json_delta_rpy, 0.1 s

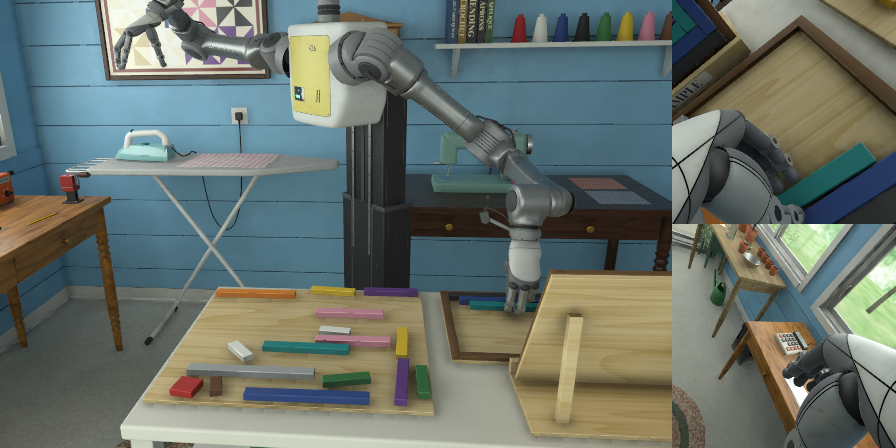R 495 -330 548, 0 0 -100, 100 0 0, 104, tips 9 -10 133, 25 112 135, 7 113 135, -11 113 131. L -8 662 32, -22 -30 -93, -58 -72 37, 21, tips 15 -32 135, 26 -69 136, 7 -69 136, -11 -45 65. Base. Camera 948 1423 604, -51 -80 -31, -84 54 -2

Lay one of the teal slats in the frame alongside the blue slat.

{"left": {"position": {"x": -0.3, "y": -1.3, "z": -0.4}, "grip": 0.27, "thumb": {"thumb_x": -1.0, "thumb_y": 2.0, "thumb_z": 0.0}, "index": {"index_x": 0.0, "index_y": -2.9, "index_z": -0.1}, "middle": {"middle_x": 0.0, "middle_y": -2.1, "middle_z": 0.0}, "ring": {"ring_x": 0.0, "ring_y": 0.5, "ring_z": 2.6}}}
